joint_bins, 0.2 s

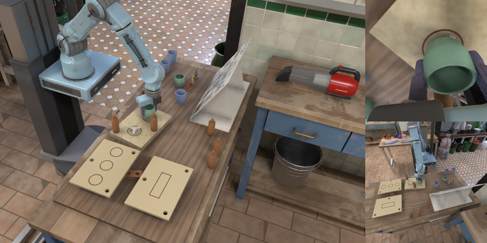R joints 24 41 15 109 -28 36 30, 537 -110 79, 1 0 -100, -58 -81 -1, 51. Torso joints 515. Base. Camera 1036 -1125 1049, -24 69 -68, 93 37 4

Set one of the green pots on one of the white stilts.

128 128 128 128 128 128 128 233 128 128 128 128
